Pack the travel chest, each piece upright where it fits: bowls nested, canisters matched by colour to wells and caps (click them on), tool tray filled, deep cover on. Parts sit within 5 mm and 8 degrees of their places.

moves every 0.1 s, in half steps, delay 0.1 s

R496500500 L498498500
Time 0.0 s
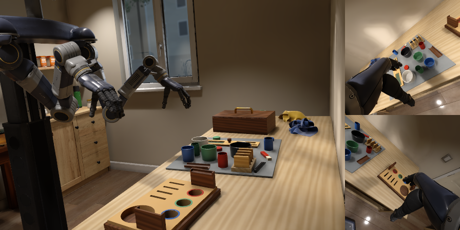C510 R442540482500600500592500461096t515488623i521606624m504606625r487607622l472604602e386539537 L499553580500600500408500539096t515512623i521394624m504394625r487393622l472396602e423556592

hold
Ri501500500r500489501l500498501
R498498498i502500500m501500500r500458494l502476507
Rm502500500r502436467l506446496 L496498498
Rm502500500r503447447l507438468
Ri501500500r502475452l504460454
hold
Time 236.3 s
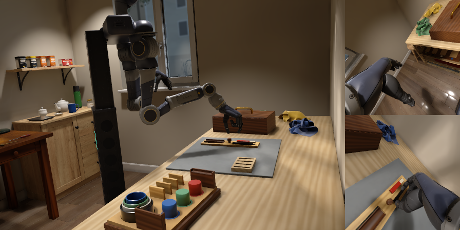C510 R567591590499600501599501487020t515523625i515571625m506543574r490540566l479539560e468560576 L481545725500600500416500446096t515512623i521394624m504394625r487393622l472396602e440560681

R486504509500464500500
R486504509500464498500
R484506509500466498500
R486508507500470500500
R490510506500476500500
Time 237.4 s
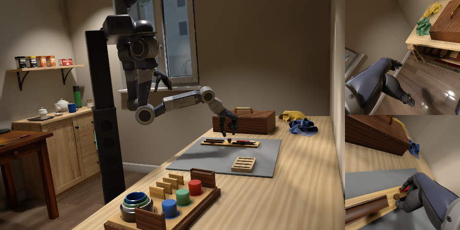C510 R563595593500600500595500532020t515523625i515571625m506543574r490540566l479539560e464559579 L481545725500600500416500446096t515512623i521394624m504394625r487393622l472396602e440560681

R496524500502500498500t500504499i500497500
R498526498i500496500
R498522498500500500500t500506499
R498514498t500504500i500496500
Ri500496500
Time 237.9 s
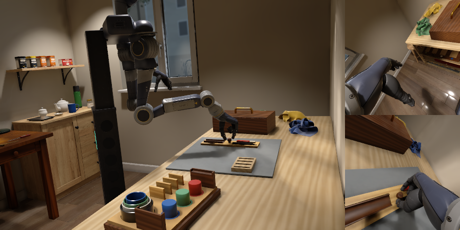C510 R562600593500600501595500532014t515526624i516568625m506543574r490540566l479539560e462559580 L481545725500600500416500446096t515512623i521394624m504394625r487393622l472396602e440560681

R500502500t500502500
R498502500t500503500i500496500
Rt500503500i500496500
Rt500503500i500496500
Rt499503500i499501500
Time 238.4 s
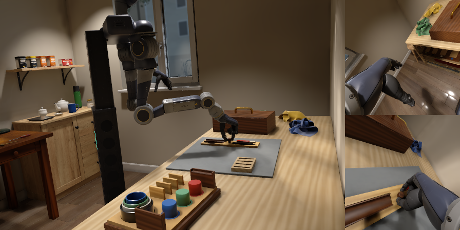C510 R562601593500600501595500532007t516531624i516564626m506543574r490540566l479539560e462559580 L481545725500600500416500446096t515512623i521394624m504394625r487393622l472396602e440560681

Rt500502499i500497499
R498498500t500508498i501490497m500500498r500500498l500500498
R500488498t502514496i503483495m500500497r500500497l501500497
R498474498t502516495i503483494m500500497
R496460494500502500500t502517495m500500497r500500497l501501497
R493452486500506500500i502484494m500500497r500500497
R487452469500508500500m500500497l500500498
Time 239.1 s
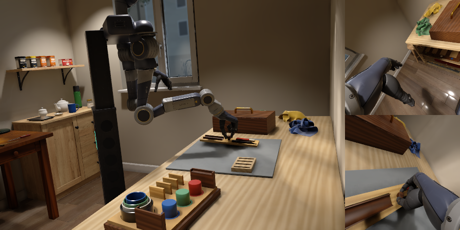C510 R562597593500600501595500531005t515532624i516561625m506543571r490540563l479540557e462559580 L481545725500600500416500446096t515512623i521394624m504394625r487393622l472396602e440560681

R480454453500510500500m500500497r500500497l500500498
R473458437498514500500
R467462428498518500500t501517494m500500497r500501497l500501498
R466466422498520502500
R466470420498520502500m500500497r500501498l500501498
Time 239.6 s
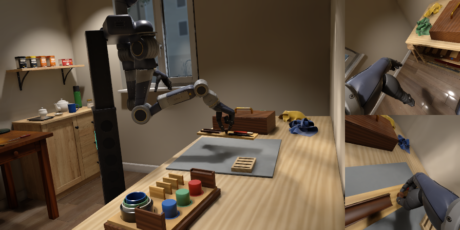C510 R556585579500600500598500520005t516532624i515561625m507543567r490540559l479540554e460559583 L481545725500600500416500446096t515512623i521394624m504394625r487393622l472396602e440560681

R466474420498522502500
R466476420498524502500
R466478418498526502500i503484495m500501499r500501499l500501499
R466478418498528502500
R464480418498528502500
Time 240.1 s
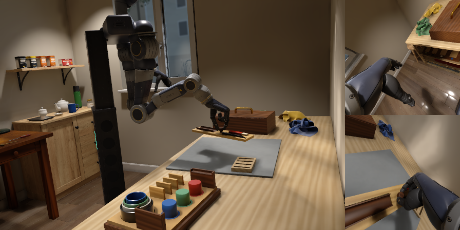C510 R547578556499600498600501497005t515533624i515561625m507544564r490541557l478541552e460558586 L481545725500600500416500446096t515512623i521394624m504394625r487393622l472396602e440560681

R464482418498528502500i502483494m500501499r499501499
R466484418498530502500
R466484418496530502500
R464486416496530502500
R464488418498530504500
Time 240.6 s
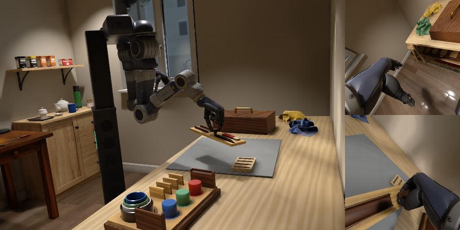C510 R538573533497600497595502469005t515533624i515562625m507545562r489542556l478542551e464559584 L481545725500600500416500446096t515512623i521394624m504394625r487393622l472396602e440560681

R466488418500530504500
R466488418498532502500
R464490418498532502500
R464490418498530502500e520498461
R464490418498530502500
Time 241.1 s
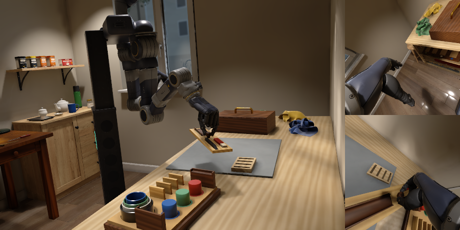C510 R528570510493600498582504443005t515533624i515562625m507545562r489542556l478542551e472560577 L481545725500600500416500446096t515512623i521394624m504394625r487393622l472396602e440560681

R464492416498530504500
R464494418498530504500
R464494418498530502500
R464494416498528502500
R464496416498528502500
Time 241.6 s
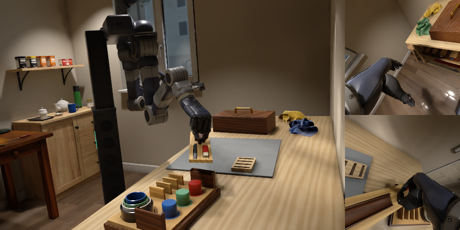C510 R518569487490600499562506421005t515533624i515562625m507545562r489542556l478542551e478558564 L481545725500600500416500446096t515512623i521394624m504394625r487393622l472396602e440560681

R464498418500526502500t503516495r500501500
R464500418500524502500
R464502418498524502500e507480448
R464504418498524502500
R464508418498520502500
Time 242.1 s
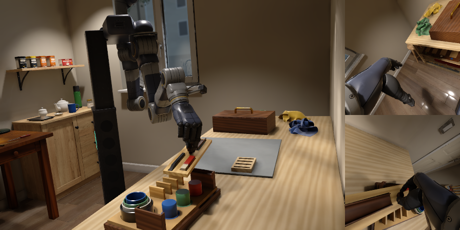C510 R509569464488599503540507409006t516533624i515562625m507545562r490543556l478542551e482553550 L481545725500600500416500446096t515512623i521394624m504394625r487393622l472396602e440560681

R466512422498518502500
R469516432498516502500
R475520443498512502500
R480522457498508500500
R485524471498506500500
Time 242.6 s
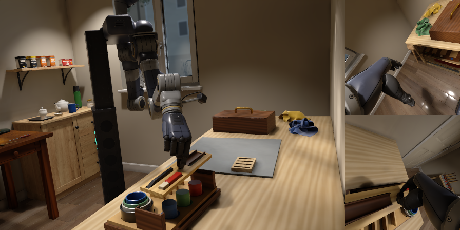C510 R500574443487599505524508403005t516533624i515562625m507545562r490543556l478542551e484546537 L481545725500600500416500446096t515512623i521394624m504394625r487393622l472396602e440560681

R491520486498504500500
R496514494498504500500
R498506500
R500500502
hold
